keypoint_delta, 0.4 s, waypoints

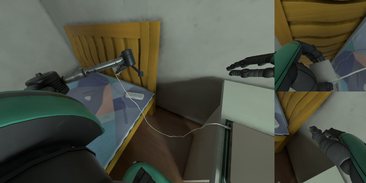R 301 220 191, -5 98 21, -18 -21 96, 23, tips 68 88 86, 31 122 114, 5 130 121, -20 123 115, -44 104 100. L -170 316 541, -75 62 24, -31 -1 -95, 47, tips 18 -14 125, 24 -76 125, 6 -75 125, -10 -43 56, -22 -42 51. Base. Head 39 35. Camera 1213, -10 71 70, 99 14 0

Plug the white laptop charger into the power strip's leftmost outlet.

R500500500t500500500m500500500r500500500l500499500 L500500500505499514496499485t505436465i496532489m499529488r500500500l500500500 B500500500
